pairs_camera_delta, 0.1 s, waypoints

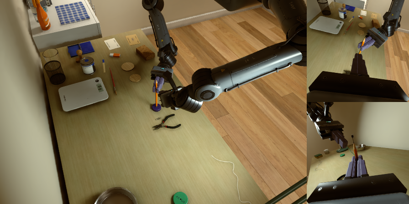R 13 -58 1019, -27 72 -63, -96 -20 19, 7. L 37 -30 932, -37 -11 92, 88 -35 31, 0. Base. Camera 1611, 0 -66 -75

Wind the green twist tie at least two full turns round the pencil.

R: position x=+0 y=+0 z=+0 rotation rx=+0.7 ry=-0.1 rz=+0.2 grip=+1 | L: position x=+21 y=-28 z=+5 rotation rx=-7.4 ry=+3.0 rz=-2.7 | base forward=+0 left=+0 turn_left=+0.0
